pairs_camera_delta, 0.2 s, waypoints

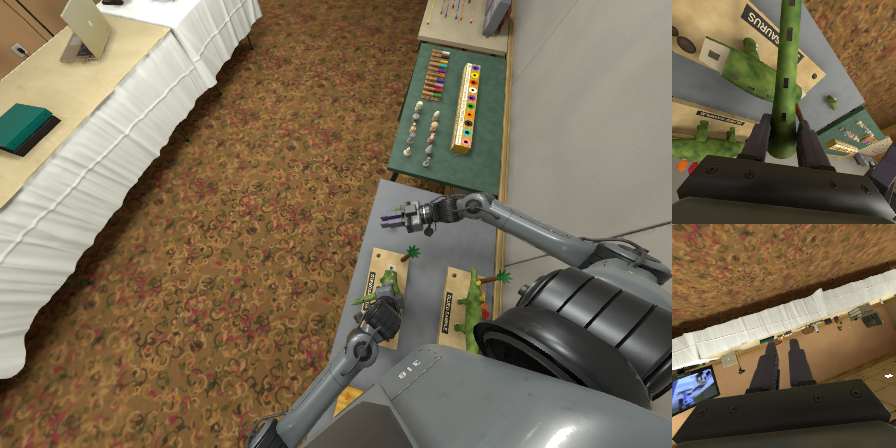R 170 -10 785, -88 16 45, -12 84 -53, 18. L 183 225 744, 33 -5 94, -27 -96 4, 37. Base. Camera 996, 0 -36 -93

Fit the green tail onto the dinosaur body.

R: position x=+0 y=+0 z=+0 | L: position x=+2 y=+15 z=+1 rotation rx=-3.5 ry=-4.7 rz=-5.2 grip=-9
